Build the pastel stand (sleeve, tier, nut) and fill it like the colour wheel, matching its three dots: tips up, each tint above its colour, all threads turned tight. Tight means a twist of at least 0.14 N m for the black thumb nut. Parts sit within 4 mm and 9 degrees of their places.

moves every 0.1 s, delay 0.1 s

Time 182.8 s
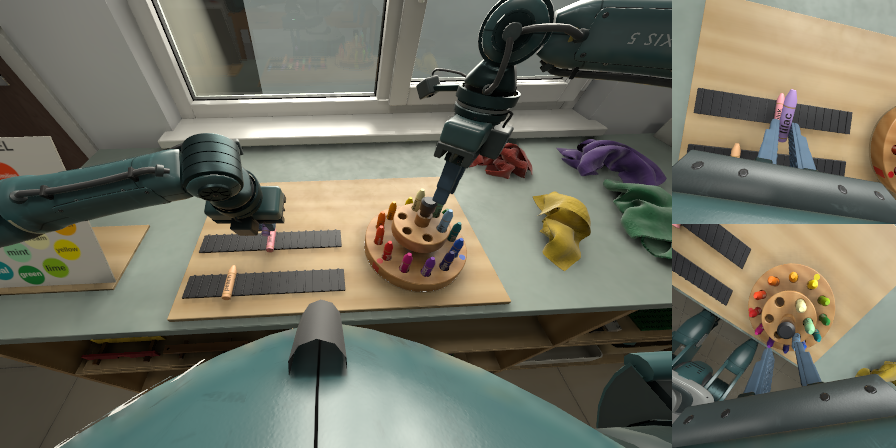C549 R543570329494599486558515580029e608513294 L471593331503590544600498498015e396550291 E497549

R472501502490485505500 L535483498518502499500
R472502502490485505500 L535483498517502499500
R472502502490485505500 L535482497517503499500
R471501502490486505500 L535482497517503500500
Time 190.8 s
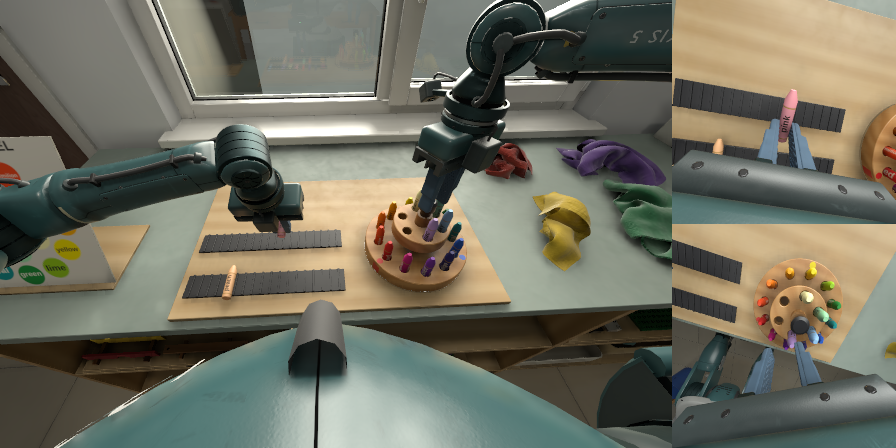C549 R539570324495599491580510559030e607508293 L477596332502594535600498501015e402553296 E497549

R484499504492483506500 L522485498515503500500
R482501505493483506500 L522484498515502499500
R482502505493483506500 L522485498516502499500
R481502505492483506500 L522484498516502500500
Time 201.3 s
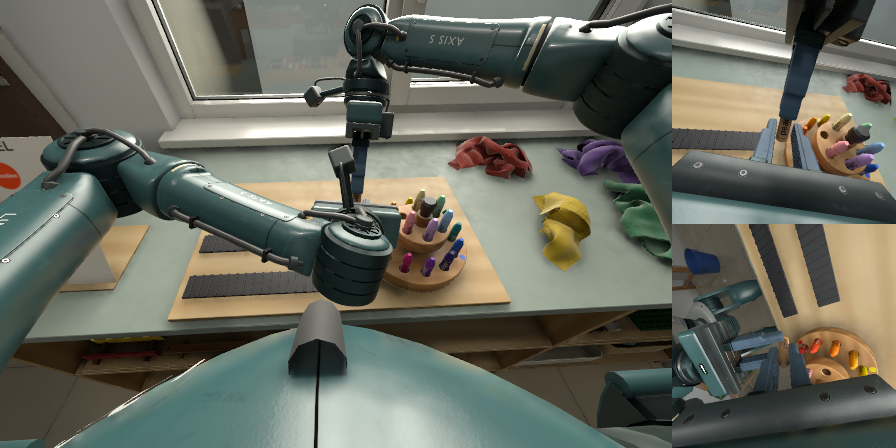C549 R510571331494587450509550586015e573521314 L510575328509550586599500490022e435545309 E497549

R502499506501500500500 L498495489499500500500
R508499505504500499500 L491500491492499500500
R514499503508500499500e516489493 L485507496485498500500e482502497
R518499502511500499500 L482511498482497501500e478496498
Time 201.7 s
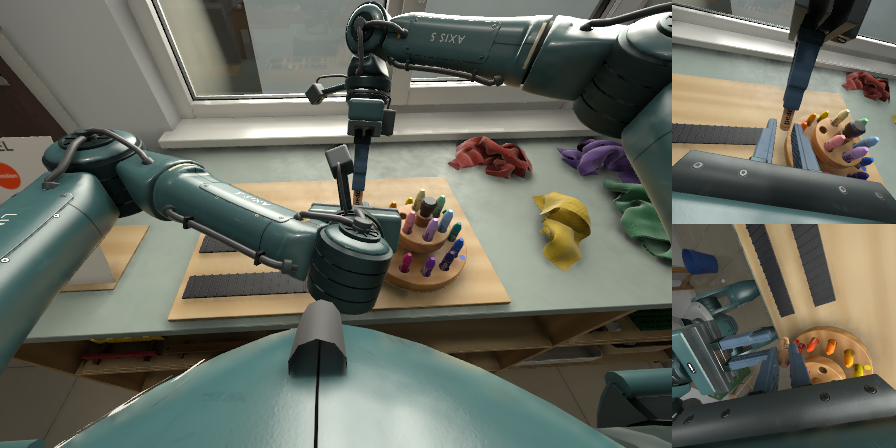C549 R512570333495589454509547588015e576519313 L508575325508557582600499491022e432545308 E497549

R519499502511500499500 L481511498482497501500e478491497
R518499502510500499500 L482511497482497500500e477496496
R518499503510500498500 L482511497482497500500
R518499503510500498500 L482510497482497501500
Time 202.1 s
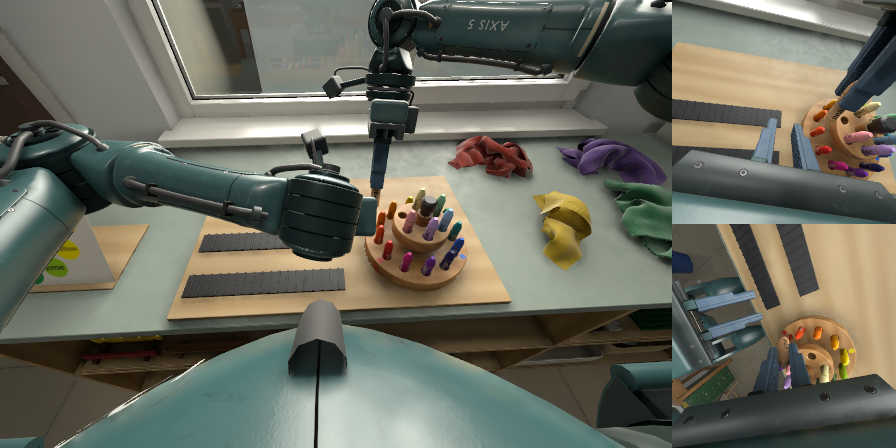C549 R519569334496594467510534594015e583515310 L501579324505574567600498495022e425542307 E497549

R518498502511501499500 L481510497482498501500
R519499502511501499500 L481510497482498500500
R518499502510500499500 L482510496481497500500
R516501503510500498500 L482509496481497501500
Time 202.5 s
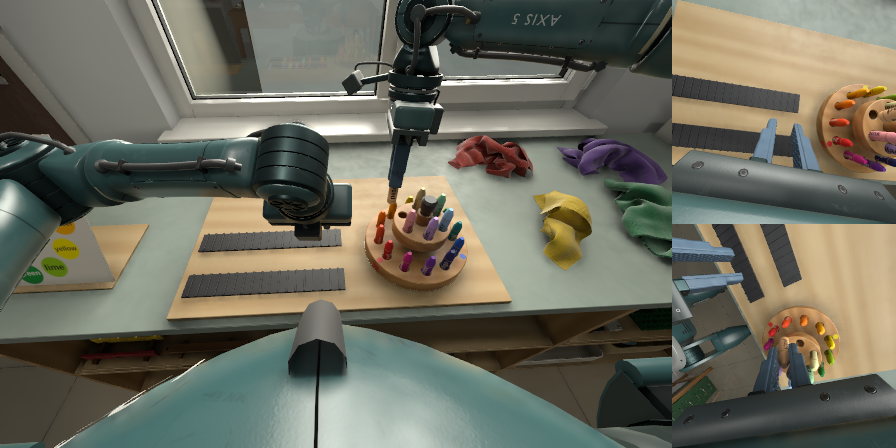C549 R528569335498599484511516598015e594512304 L492584323503591541600497500022e415546304 E497549

R514503503510500498500 L482508496482497501500
R511508502508500499500e513498492 L482508496482497500500
R508513501506500500500e509500495 L483508496482498500500
R504512501504500500500 L485507497485498501500e491496496
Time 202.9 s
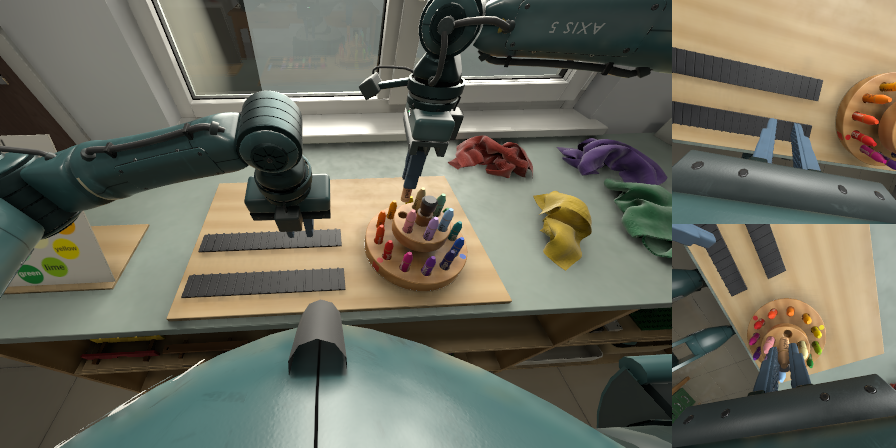C549 R534572336500600497511503599015e600512301 L484588321501599515600498505022e410549301 E497549

R502509500 L488506498488498501500e493490498
R501504500 L493503499493499500500e496491499
hold
hold
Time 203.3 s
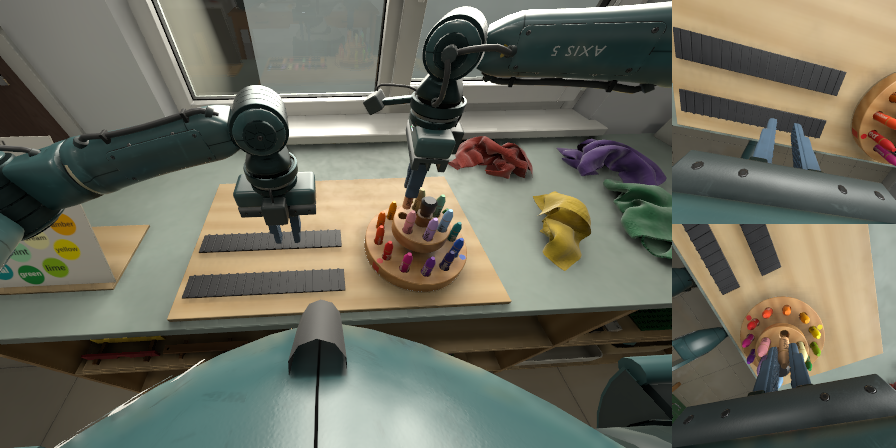C549 R535575337500600499511501599015e601513300 L480590320500600500600500507022e407546300 E497549

hold
hold
R499508500
R499516500
R500517500 L500500500
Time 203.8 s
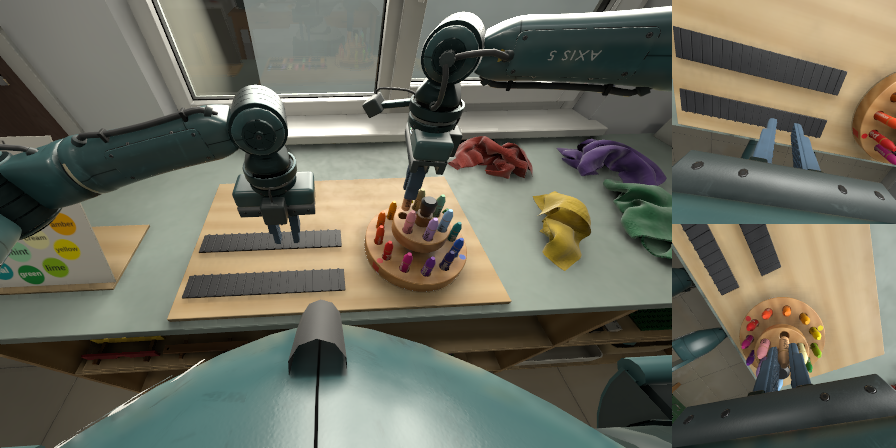C549 R534578337500600499511501599015e600514301 L480590320500600500600500507022e407546300 E497549

R500513500
R500512500501500500500
R500512500
R500511500
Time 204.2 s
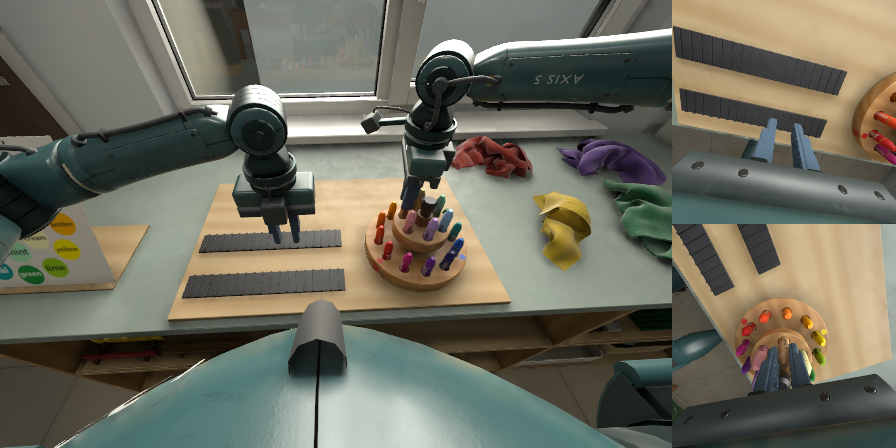C549 R534583336500600500510500599015e600516302 L480590320500600500600500507022e407546300 E497549

R500510500
R500506500
hold
hold
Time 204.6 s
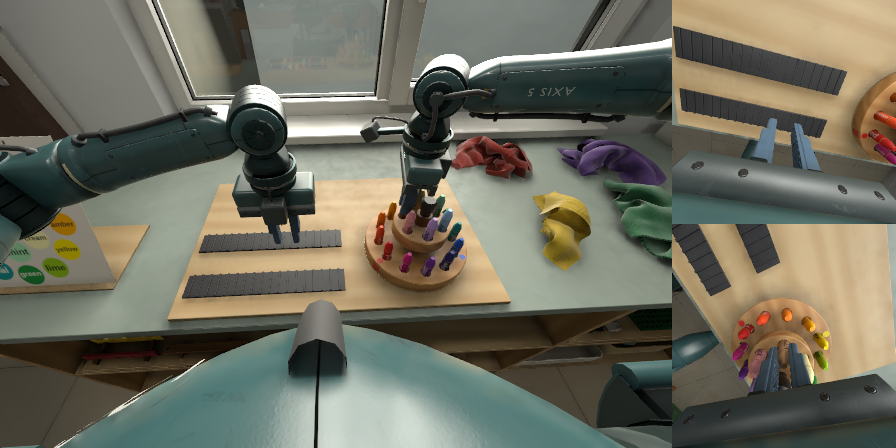C549 R534586337500600500511500599015e600518302 L480590320500600500600500507022e407546300 E497549

R500502500499500500510
R500502500500500500507
R500501500500500500500
hold
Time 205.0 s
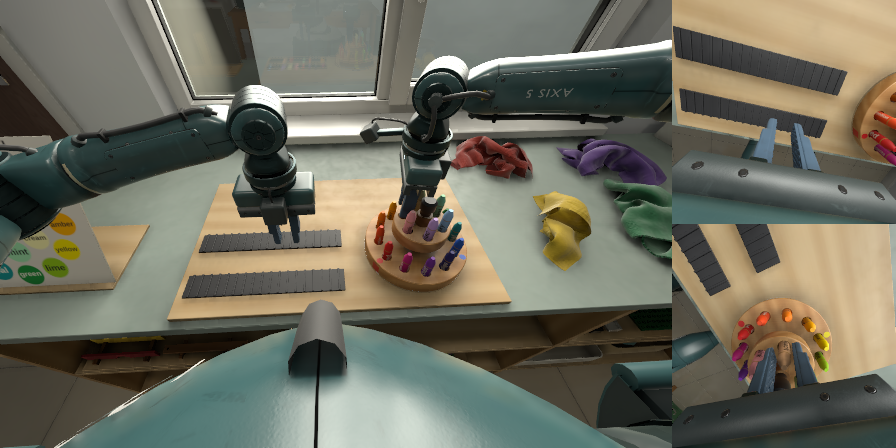C549 R534587336500600500511500599022e600518302 L480590320500600500600500507022e407546300 E497549

hold
R500492500
R500481500500500500508
R503466500
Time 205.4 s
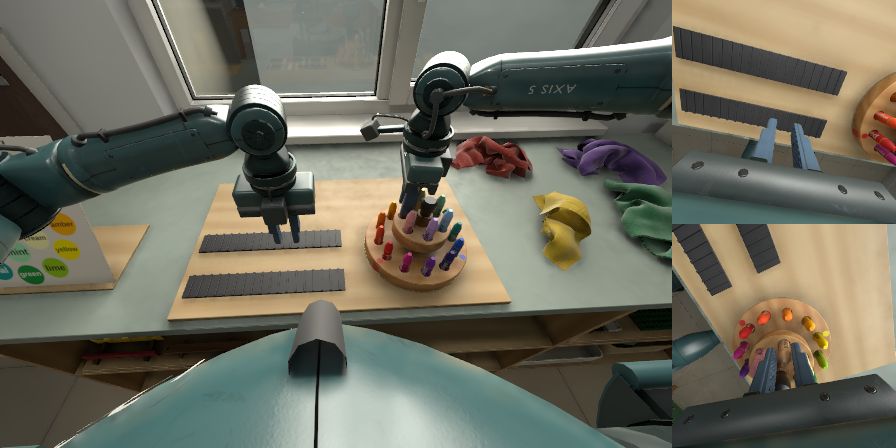C549 R534583336500600500511500599026e600517302 L480590320500600500600500507022e407546300 E497549

R507453500e504480490
R518450501e510480485
R531456502
R534467502
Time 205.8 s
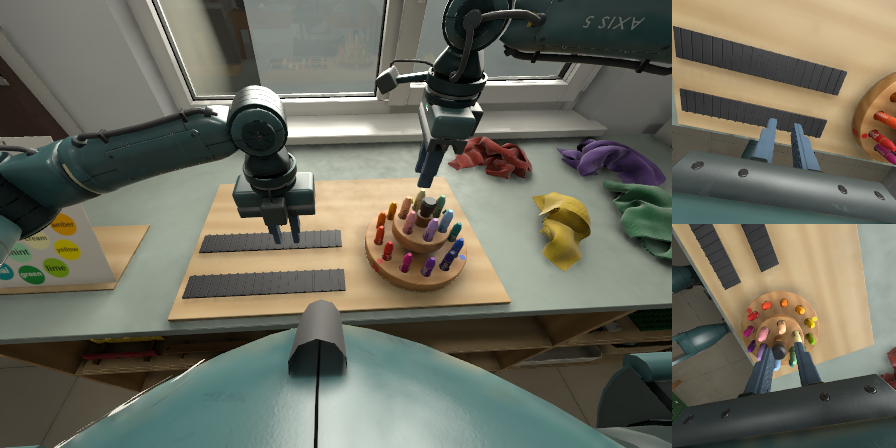C549 R540565337500600500511500599030e603511298 L480590320500600500600500507022e408546300 E497549

R527478502
R515488501
hold
R501499500
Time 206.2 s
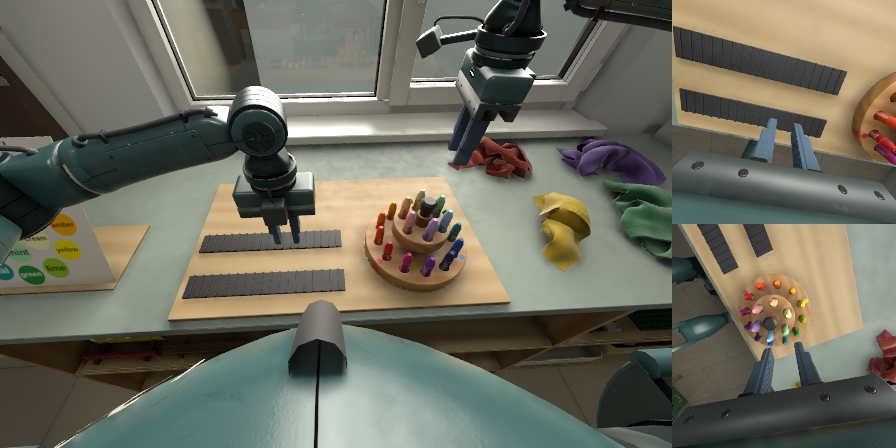C549 R550557337499600500511500599030e609509292 L480590320500600500600500507022e407546300 E497549

R500500500
hold
hold
hold
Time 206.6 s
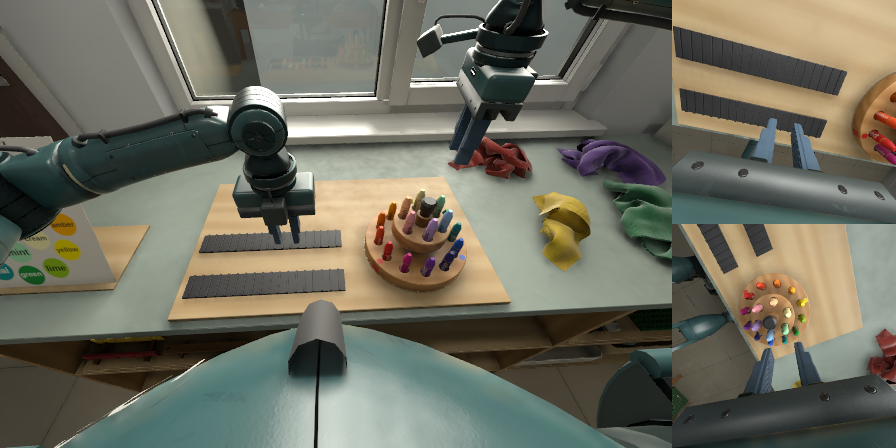C549 R550557337500600500511500599030e609509292 L480590320500600500600500507022e407546300 E497549

hold
hold
hold
hold
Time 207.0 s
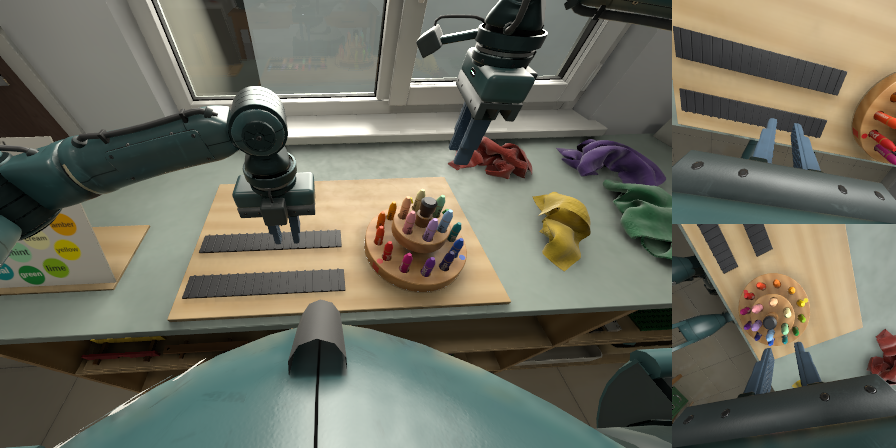C549 R550557337500600500511500599030e609509292 L480590320500600500600500507022e407546300 E497549

done
